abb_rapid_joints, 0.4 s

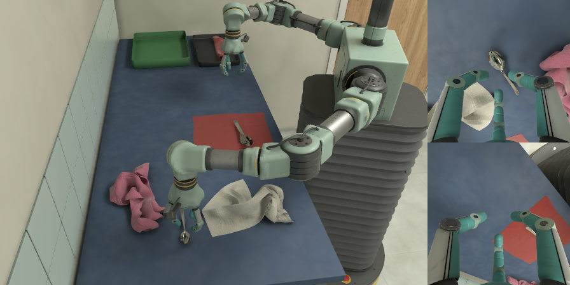R joints 93 36 -81 97 -131 126 77, 514 -184 149, 0 0 -100, -50 87 0, 50, tips 0 -33 147, 29 16 146, -28 16 146. L joints 91 65 -97 66 -118 101 -10, 502 565 45, 0 0 -100, 93 36 0, 40, tips 0 28 146, 24 -14 146, -24 -14 147. Torso joints 338. Base. Camera 275 1252 874, 17 -78 -61, -98 -22 0
T_ROB_R: MoveAbsJ [93.0,36.4,-80.5,97.0,-130.7,125.6,77.1], vmax, fine, tool0;
T_ROB_R: g_MoveTo 50.0;
T_ROB_R: Set_thumb [0.0,-33.4,146.5];
T_ROB_R: Set_index [28.5,16.3,146.5];
T_ROB_R: Set_middle [-28.4,16.3,146.2];
T_ROB_L: MoveAbsJ [90.9,65.3,-97.5,65.7,-117.9,100.9,-10.0], vmax, fine, tool0;
T_ROB_L: g_MoveTo 39.9;
T_ROB_L: Set_thumb [0.0,28.2,146.5];
T_ROB_L: Set_index [24.2,-14.1,146.2];
T_ROB_L: Set_middle [-23.9,-13.8,147.0];
Set_torso [338.2];
Set_base [0.0,0.0,0.0];

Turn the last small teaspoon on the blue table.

T_ROB_R: g_MoveTo 49.8;
T_ROB_R: Set_thumb [0.0,-33.8,146.6];
T_ROB_R: Set_index [28.6,16.3,146.9];
T_ROB_R: Set_middle [-28.6,16.7,146.3];
T_ROB_L: MoveAbsJ [86.7,64.6,-96.5,64.1,-116.3,96.6,-8.5], vmax, fine, tool0;
T_ROB_L: g_MoveTo 40.0;
T_ROB_L: Set_thumb [0.0,28.0,146.4];
T_ROB_L: Set_index [24.4,-14.1,146.1];
T_ROB_L: Set_middle [-23.9,-13.6,147.0];
Set_base [0.0,-0.2,0.0];
